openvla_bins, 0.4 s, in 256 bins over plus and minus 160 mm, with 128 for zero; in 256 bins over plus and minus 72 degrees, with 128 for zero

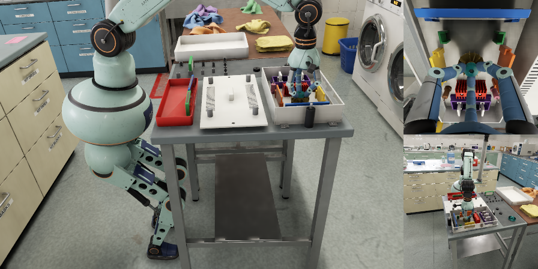R 320 -138 1041, 8 84 54, -85 -23 48, 20, tips 0 -18 147, 18 9 147, -13 9 145. Base. Camera 513, -7 -84 -54

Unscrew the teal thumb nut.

128 127 128 128 129 129 44 128 116 132 141 140 134 118 129 132 128 128 128
